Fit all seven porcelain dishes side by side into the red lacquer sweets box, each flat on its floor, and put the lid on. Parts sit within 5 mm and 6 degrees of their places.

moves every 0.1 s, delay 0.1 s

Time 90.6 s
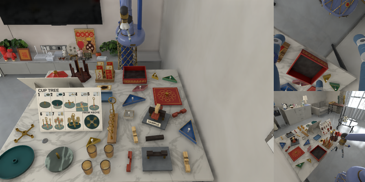C540 R475685676500600500599500512142t500418647i571541647m429541647e477588750

hold
R500497500
R500490500e500491500
R500481500e500482500
R500476500e500477500
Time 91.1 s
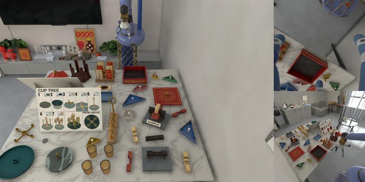C540 R475681676500600500599500512142t500418647i571541647m429541647e477584750

R500476500e500478501
R500479500e500479500
R500485500e500481498
hold
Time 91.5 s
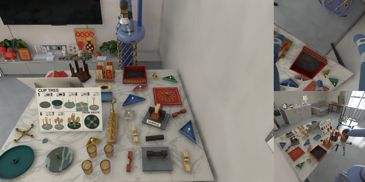C540 R475673676500600500599500512142t500418647i571541647m429541647e477577750

hold
hold
hold
hold
R506503496499503499500t500504500i496498500m504498500
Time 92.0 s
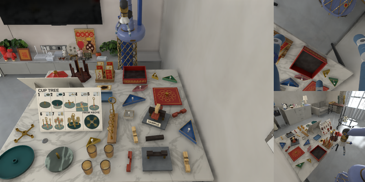C540 R475672676500600500599500512142t500418647i571541647m429541647e477575750

R513507492499506498500t500510500i492495500m508495500
R525513485498511496500t500512500i490494500m510494500
R534518479497516494500t500510500i491495500m509495500
R540521475497519493500t500507500i491495500m509495500
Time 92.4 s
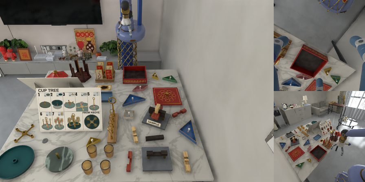C540 R482676671504600498600496500126t500429647i562535647m439535647e478576744

R542523473497521492500t500505500i491495500m509495500
R543523473497521492500t500505500i491495500m509495500
R544523473498521491500t500506500i491495500m509495500
R544523473498520490500t500507500i491495500m509495500
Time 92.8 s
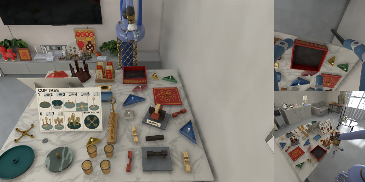C540 R500686660513599492595486472105t500437647i551530647m449530647e481581731

R544523473498520490500t500508500i491494500m509494500
R544523473499521490500t500508500i490494500m510494500
R544523473499521490500t500508500i490494500m510494500
R544523473500520490500t500508500i490494500m510494500
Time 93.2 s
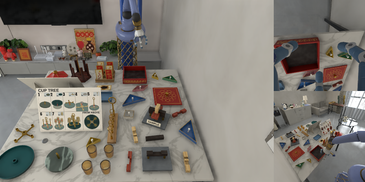C540 R518695649522597487580474446082t500446647i540523647m460523647e487589719

R544523473500520489500t500508500i489494500m511494500
R544523473501520488500t500510500i489494500m511494500
R544523473501520488500t500512499i489494499m511494499
R544523473502519488500t500512500i493496500m505497500
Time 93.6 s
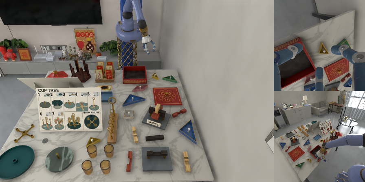C540 R537705637532593481556465425055t500457647i528516647m472516647e494599709

R544523473502519488500t500513500i495497500m505497500
R544523473502519488500t500512500i496498500m504498500
R544523472503519487500t500502499i496497498m505497498
R543523473504518487500t500508496i486492494m514492494
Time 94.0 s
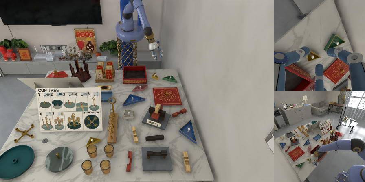C540 R553714627539589476532462413037t500471647i522513647m478513647e501609702

R543523473504518487500t500504500i499500500m501499500
R542522474504517487500t500508498i493496497m506496497
R538520476503515488500t500513496i487493493m513493493
R529516481502512490500t500500501i505503502m496503502
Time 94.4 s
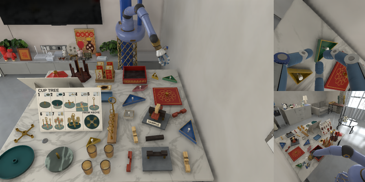C540 R573724615548583471499467406020t500479645i514508644m486508644e511632694

R519510488501508493500t500496503i509505504
R509504494501504496500
hold
hold
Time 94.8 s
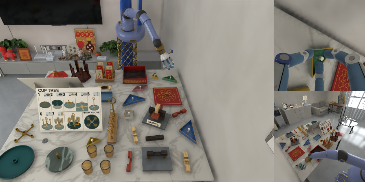C540 R580728610551580468487470405026t500478646i518511646m482511646e514639693

hold
hold
B501500500
B504500500
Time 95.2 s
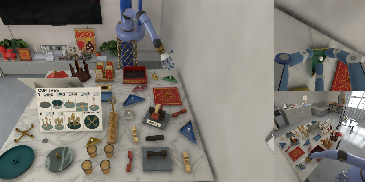C540 R580728610552579468487470406029t500477647i520511646m481511646e513639693

B507501499
B510501499
R501500500 B513501498
B516501498
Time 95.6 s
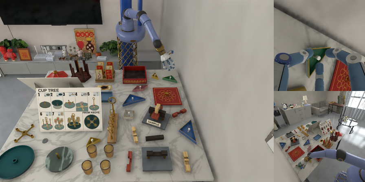C540 R580728607552579467487470406029t500477647i520511646m481511646e514639690

B519502498
B522502498
B524502498
B527503497
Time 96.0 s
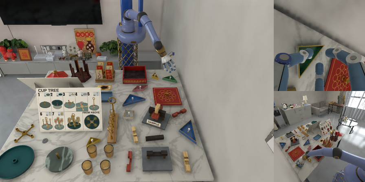C540 R581728598552579467486470406029t500477647i520511646m481511646e515639683

B530503497
B531503497
B533503497
B536503496
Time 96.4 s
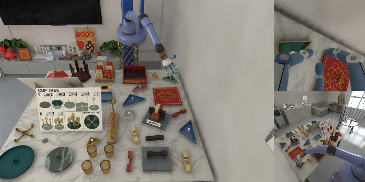C540 R582728585551579467485470406029t500477647i520511646m481511646e517639670

B538503496
B540503496
B541504496
B542504495
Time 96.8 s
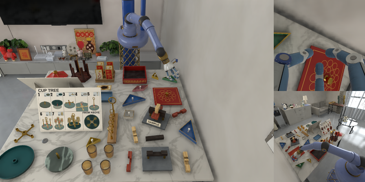C540 R583728565551579466484470406029t500477647i520511646m481511646e519639650

B543504495
B545504496
B545504496
B546504495
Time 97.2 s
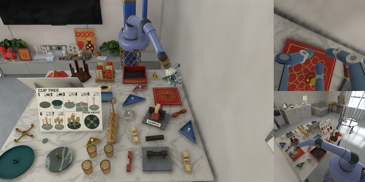C540 R584728548550579466483470406029t500477647i520511646m481511646e521639636

B547504495
B548504495
B547504495
B546504495
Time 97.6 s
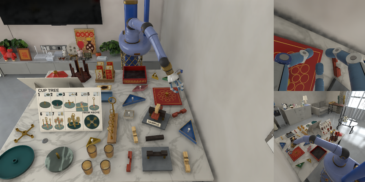C540 R585728524550579465482470406029t500477647i520511646m481511646e523639611

B546504495
B546504495
B545504496
B544504496
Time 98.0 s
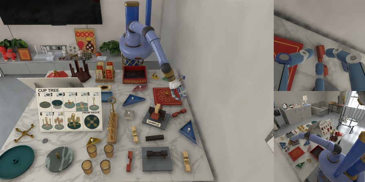C540 R585728504549579464480470407029t500477647i520511646m481511646e525639592

B543504495
B542504495
B541504496
B540504496
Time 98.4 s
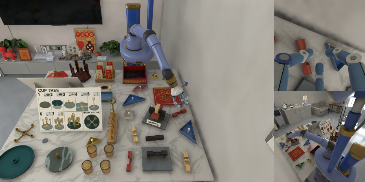C540 R585728485549579463479470407029t500477647i520511646m481511646e526639574

B537503496
B535503497
B533503497
B531503497
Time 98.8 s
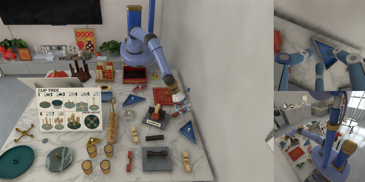C540 R585728471549579463478470407029t500477647i520511646m481511646e526639562

B528502497
B526502497
B523502497
B520502498
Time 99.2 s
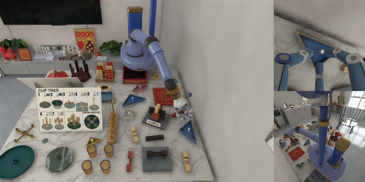C540 R585728458548579462477470407029t500477647i520511646m481511646e527639547

B517502498
B515502498
B512501499
B509500500
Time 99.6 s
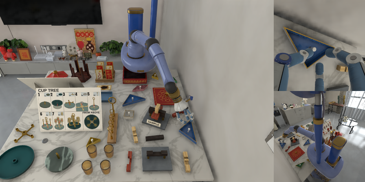C540 R585728451548579462477470407029t500477647i520511646m481511646e527639541

B506500500
hold
hold
hold
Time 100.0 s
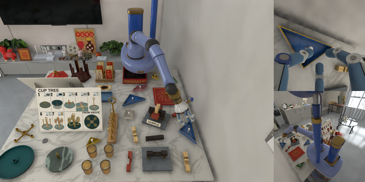C540 R585728449548579462477470407029t500477647i520511646m481511646e527639539

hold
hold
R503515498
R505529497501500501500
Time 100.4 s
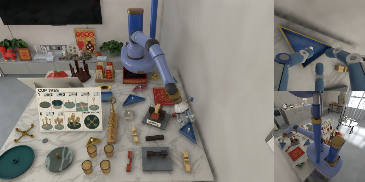C540 R585728449548579462477470408029t500477647i520511646m481512646e527639539

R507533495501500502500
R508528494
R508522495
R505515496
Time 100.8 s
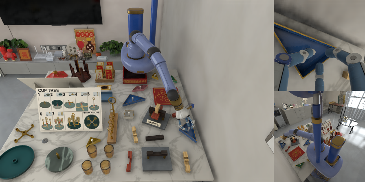C540 R588741447547581464478471407028t500479646i520511646m481512646e531656538

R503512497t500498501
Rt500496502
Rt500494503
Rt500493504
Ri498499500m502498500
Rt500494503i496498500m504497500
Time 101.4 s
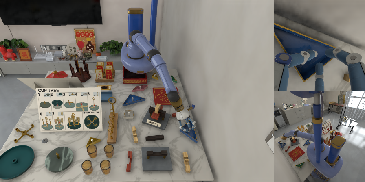C540 R589742447547580464478471407026t500481644i520511646m481511647e532659538

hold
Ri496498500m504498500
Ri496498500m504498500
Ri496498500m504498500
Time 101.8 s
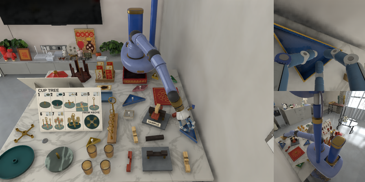C540 R589742447547580464478471407020t500481644i516509646m485509647e532659538

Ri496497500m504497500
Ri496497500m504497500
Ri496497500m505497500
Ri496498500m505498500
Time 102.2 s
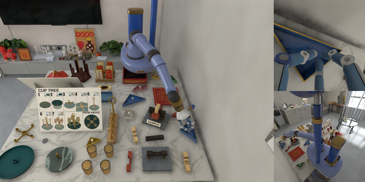C540 R589742447547580464478471407013t500481644i511506647m489506647e532659538

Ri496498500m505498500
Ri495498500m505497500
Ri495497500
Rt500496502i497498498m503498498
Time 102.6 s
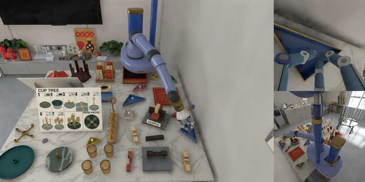C540 R589742447547580464478471407006t500481644i507504648m494503648e532659538

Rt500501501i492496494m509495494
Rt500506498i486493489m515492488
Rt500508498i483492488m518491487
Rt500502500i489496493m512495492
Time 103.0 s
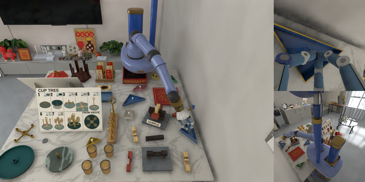C540 R589743447547580463478471407002t500484642i506500645m495501646e532659538

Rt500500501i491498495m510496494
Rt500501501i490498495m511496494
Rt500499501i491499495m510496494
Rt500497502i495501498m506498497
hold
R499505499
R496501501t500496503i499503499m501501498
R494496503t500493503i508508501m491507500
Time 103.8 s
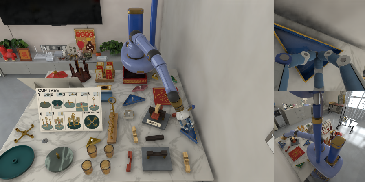C540 R588743447547580463477471407004t500482643i507501645m495501646e531657538

R495492504499499500500t500493503i514511501m484511501
R497490505499498499500i514509502
R500495504499497499500m490506501
R503500503499497499500
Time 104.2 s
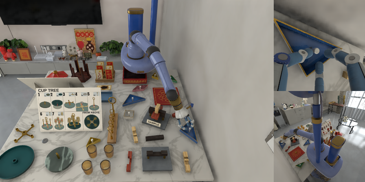C540 R587740449548580463479470407029t500476646i519511646m481511647e530652538

hold
R501500500500499499500
hold
hold
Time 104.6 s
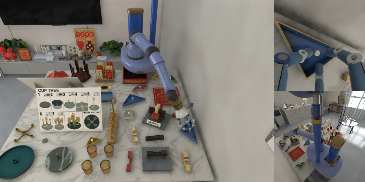C540 R588740449550579464481469407033t500475646i522512647m479512647e529652537

hold
R500501500
R501503499
R503504499
R503504499
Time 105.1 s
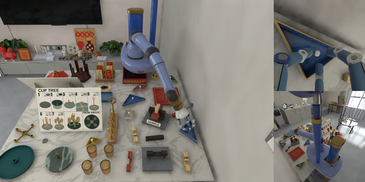C540 R588741449550579464481469407033t500475646i522512647m479512647e529653537

R503504498
R503505498
R504505499
R503504498
